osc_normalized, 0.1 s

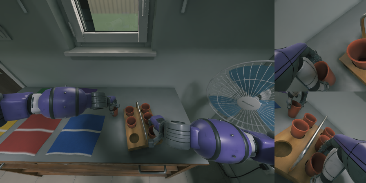R 376 -88 876, 0 0 -100, 98 20 0, 64, tips 15 7 124, 24 85 125, 6 86 125, -10 41 61. L 531 156 862, 0 0 -100, -100 1 0, 47, tips 15 -14 124, 24 -76 125, 6 -76 125, -11 -43 56. Base. Head 0 42. Camera 155 0 1357, 74 0 -67, 0 -100 0

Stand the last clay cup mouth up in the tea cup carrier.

[-0.003, 0.000, 0.006, 0.000, 0.000, 0.000, -0.29, 0.000, 0.000, 0.000, -0.006, -0.001, 0.000, 0.000, 0.000, 0.000, 0.000, 0.002, 0.006, 0.000, 0.000, 0.000, 0.000, 0.000, 0.000, 0.33, 0.000, 0.000, 0.000, 0.000, 0.000, 0.000, 0.000, 0.000, 0.000, 0.000, 0.000, 0.000, 0.000, 0.000, 0.000, 0.000, 0.000]
